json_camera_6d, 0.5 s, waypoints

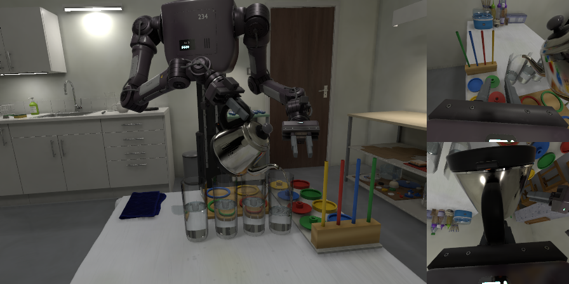R 92 -76 699, 60 69 -39, 68 -19 71, 18. L 267 32 757, -15 72 -68, -98 0 21, 30. Base. Camera 395, -4 -97 -22
{"right": {"position": [0.092, -0.076, 0.699], "rotation": [-0.418, 0.695, 0.585, 0.678, -0.190, 0.710], "gripper": 0.018}, "left": {"position": [0.267, 0.032, 0.757], "rotation": [-0.150, -0.699, -0.700, -0.978, -0.001, 0.211], "gripper": 0.030}, "base": [0.000, 0.000, 0.000]}

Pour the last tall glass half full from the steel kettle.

{"right": {"position": [0.092, -0.079, 0.698], "rotation": [-0.425, 0.690, 0.586, 0.678, -0.185, 0.711], "gripper": 0.000}, "left": {"position": [0.267, 0.032, 0.757], "rotation": [-0.150, -0.699, -0.699, -0.978, -0.001, 0.211], "gripper": 0.030}, "base": [0.000, 0.000, 0.000]}
